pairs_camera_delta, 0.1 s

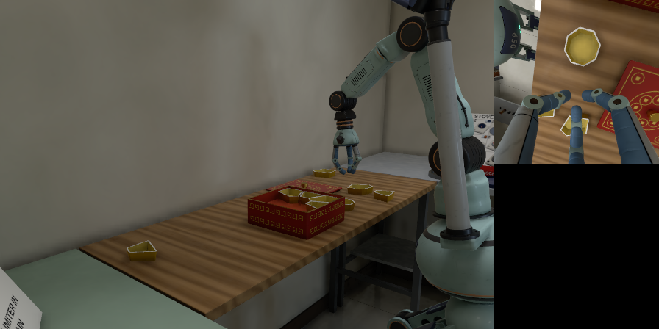R 368 20 1521, 10 99 6, -56 0 83, 20, tips 0 -18 147, 15 9 146, -16 9 146. Base. Camera 447, 0 -98 -20

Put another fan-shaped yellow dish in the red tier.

position x=+55 y=+1 z=+23 rotation rx=+0.7 ry=+16.7 rz=+3.1 grip=+1 thumb thumb_x=+0 thumb_y=+0 thumb_z=+0 index index_x=+0 index_y=+0 index_z=+0 middle middle_x=+0 middle_y=+0 middle_z=+0
